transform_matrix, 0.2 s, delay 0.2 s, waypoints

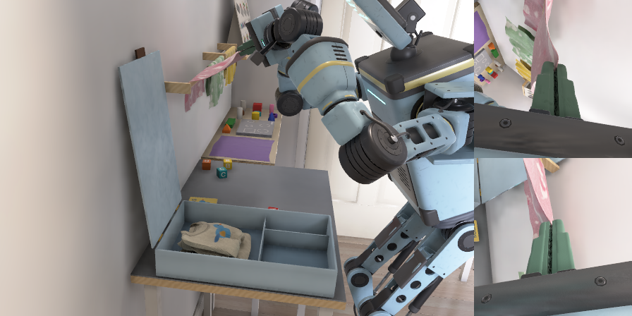R 519 -79 507, 74 57 -35, 47 -7 88, 2. L 556 129 502, 56 -75 -35, 47 -7 88, 2. Base. Camera 573 1206 648, -1 -92 -38, -100 0 4
right matrix: -0.480 0.467 0.742 0.519 0.818 -0.068 0.572 -0.079 0.317 0.882 -0.350 0.507; gripper: 0.002
left matrix: 0.684 0.472 0.557 0.556 0.657 -0.065 -0.751 0.129 -0.318 0.879 -0.355 0.502; gripper: 0.002
base: 0.000 0.000 0.000

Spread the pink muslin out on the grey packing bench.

right matrix: -0.397 0.646 0.652 0.494 0.809 -0.089 0.581 -0.084 0.433 0.758 -0.487 0.532; gripper: 0.000
left matrix: 0.601 0.650 0.465 0.531 0.668 -0.090 -0.738 0.129 -0.438 0.755 -0.489 0.532; gripper: 0.000
base: 0.000 -0.001 0.001
